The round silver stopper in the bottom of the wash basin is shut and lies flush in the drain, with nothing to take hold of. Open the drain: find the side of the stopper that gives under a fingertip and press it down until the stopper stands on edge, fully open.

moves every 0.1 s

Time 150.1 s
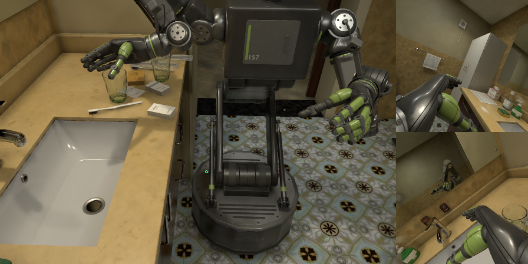C537 R439588430437537431426500567096t515488623i521606624m504606625r487607622l472604602e448528488 L561586374410530469483541590096t515512623i521394624m504394625r487393622l472396602e631642448

R501499501 L501499501
Rt507504501i500503499m500501500
Rt537527501i501509496m500509499r500504499
R501499500t557557487i503525486m500522495r499513495l497504497
Rt549581466i505530479m500538483r497528485l494509493 L501499500
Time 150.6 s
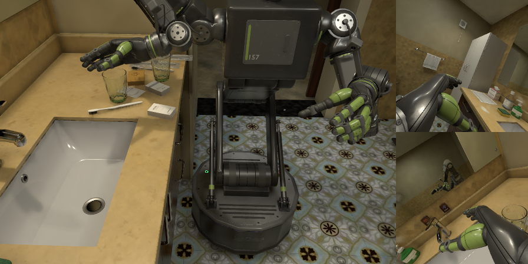C537 R439588430437537432426500567088t554514623i522616620m504617624r487612620l471605602e448528488 L561586374410531469483541590096t515512623i521394624m504394625r487393622l472396602e631642448

Rt509586453i504527478m500534480r496530480l490516486
Rt485559465i503515485m501521484l491516485
Rt479529484i501505495m501508492r498509492l495507493
Rt488508497i501503497m500501499l498502497
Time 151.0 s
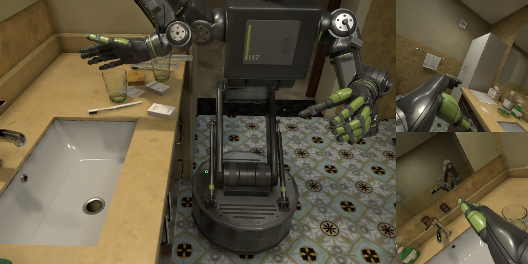C537 R439588430437537432426500568031t563599577i526639602m505652604r483642600l462619590e448528488 L561586374410531469483541590096t515512623i521394624m504394625r487393622l472396602e631642448

Rt496496507i501494505m500470519r500488510l499498501
Rt491489513i502482514m500415516r503439521l502475513
Rt484483515i502475517m501395473r506402492l511434504
Rt476483512i502482511m501427444r506416449l516424470
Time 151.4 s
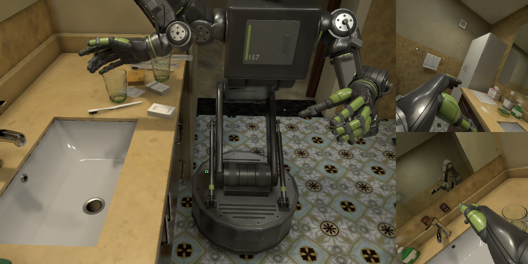C537 R439588430437537432426500567000t550590590i528623615m505565616r487577619l467585606e448528488 L561586374410531469483541590096t515512623i521394624m504394625r487393622l472396602e631642448

Rt482491504i501489505r503460440l511452450
Rt492495501i500494503l507487464
Rt498498500m500500493
Rt500496501m500501494l501500497
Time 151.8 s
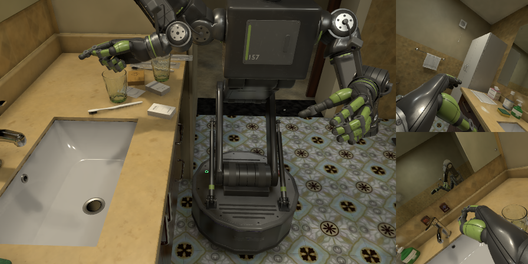C537 R439588430437537432426500568000t533581594i529611621m505539568r490537559l478536558e448528488 L561586374410531469483541590096t515512623i521394624m504394625r487393622l472396602e631642448

R500499498501498501500i500499500
R498500494504494502500l500500498
R497502488507490503500l500500498
R496504483509486503500t499500500
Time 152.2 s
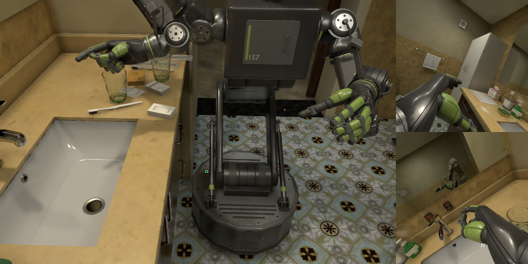C537 R438588428441539429422496563000t533578595i529610621m505540564r490537559l478536556e448528489 L561586374410531469483541590096t515512623i521394624m504394625r487393622l472396602e631642448

R495506480512483504500l500501499
R494508478514481505500
R495509478514479505500l500501499e489510514
R496511479514479505500e488511515
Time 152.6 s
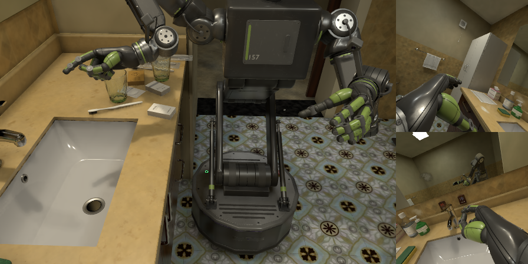C537 R436593417460551424408479534000t532578595i529610621m505540564r490537559l478537555e446530494 L562586374410531469483541590096t515512623i521394624m504394625r487393622l472396602e631642448

R497513480514479505500
R498513481514479506500
R498514482514479506500
R498516484515479505500e494506510
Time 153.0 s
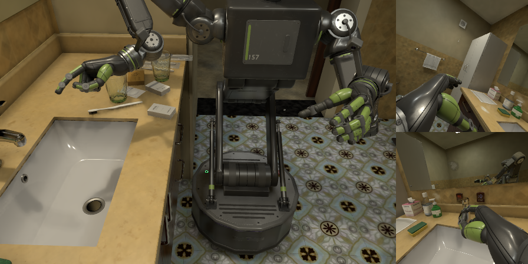C537 R435600409479565427405468498000t532578595i529610621m505540564r490537559l478537554e445531497 L562586374410531469483541590096t515512623i521394624m504394625r487393622l472396602e631642448

R498517486515479505500e492509510
R499519488514479505500e494507507
R499520489514479505500e492510506
R499520491515480505500e489514507
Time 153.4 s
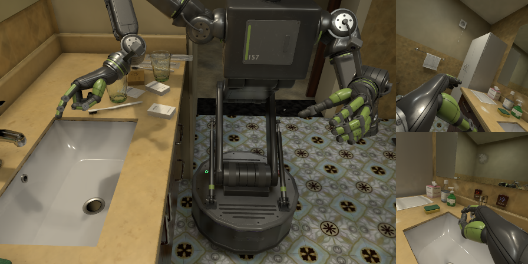C537 R435608404494577437413465465000t532578595i529610621m505540564r490537559l478537554e441535500 L561586374410531469483541590096t515512623i521394624m504394625r487393622l472396602e631642448

R498521493515480505500e490515505
R497522494514479505500e492513501
R497522495514479505500e494509496
R497523497514479505500e497505490
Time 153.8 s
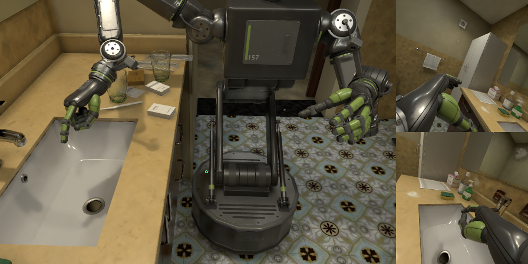C537 R434620401506591458435472430000t532578595i529610621m505540564r490537559l478537554e438540500 L561586374410531469483541590096t515512623i521394624m504394625r487393622l472396602e631642448

R497524499514479505500e500501484
R495525500515479506500e504496477
R494525501515479506500e508493470
R493525502514479505500
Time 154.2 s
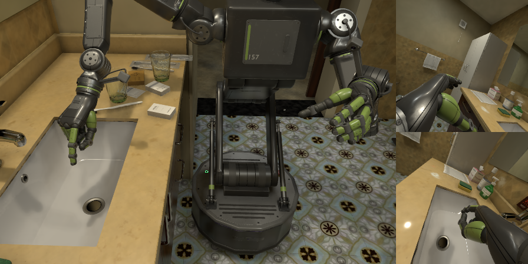C537 R431632402508598482462486408000t532578595i529610621m505540564r490537559l478537554e439539491 L561586374410531469483541590096t515512623i521394624m504394625r487393622l472396602e631642449

R492525503514479505500
R491526504514479505500e517499454
R491524505513481505500e514505459
R491520505511484504500e510509467
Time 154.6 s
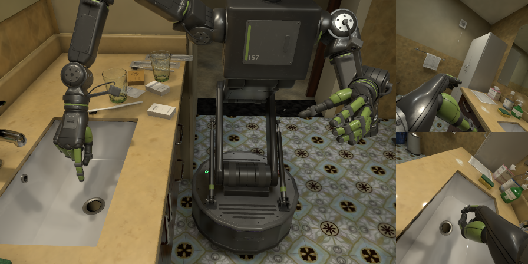C537 R426644404503600504493504400000t532578595i529610621m505540564r490537559l478537554e446538472 L562586374410531469483541590096t515512623i521394624m504394625r487393622l472396602e631642448

R493515505508487503500e506510476
R495510504506491502500
R497505503503495502500
R499501502501498501500
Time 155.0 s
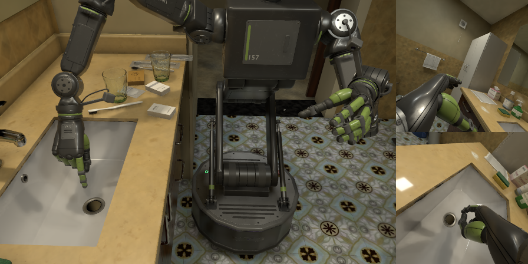C537 R423649406498599514507514401000t532578595i529610621m505540564r490537559l478537554e449541464 L561586374410531469483541590096t515512623i521394624m504394625r487393622l472396602e631642448

R501499501
hold
hold
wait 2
R501497501
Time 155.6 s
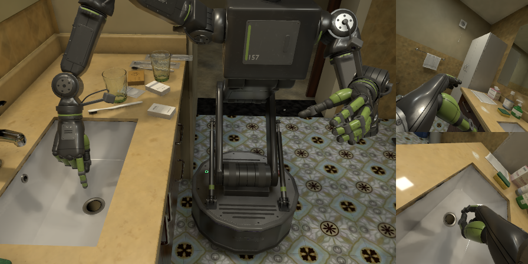C537 R423649406498599514507514401000t532578595i529610621m505540564r490537559l478537554e449542464 L561586374410531469483541590096t515512623i521394624m504394625r487393622l472396602e631642448

hold
hold
R501500501
R503509504
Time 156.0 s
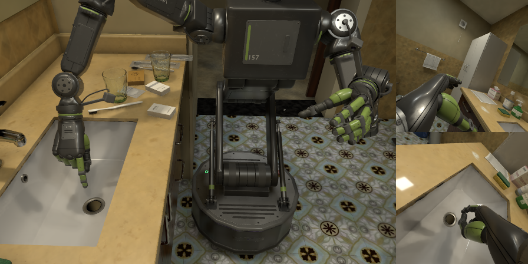C537 R424650406498599514507514401000t532578595i529610621m505540564r490537559l478537554e449541464 L562586374410531469483541590096t515512623i521394624m504394625r487393622l472396602e631642448

R506519506
R507527505
R507530501
R506529500
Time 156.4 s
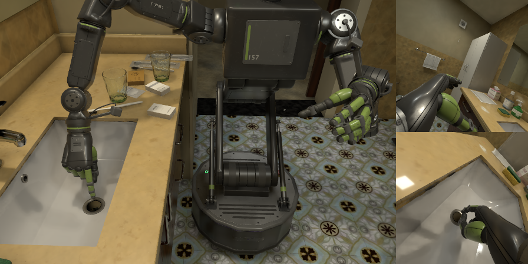C537 R426662408498599514507514401000t532578595i529610621m505540564r490537559l478537554e444549464 L561586374410531469483541590096t515512623i521394624m504394625r487393622l472396602e631642448

R505524500e492520496
R503519501
R502514501
R501511503
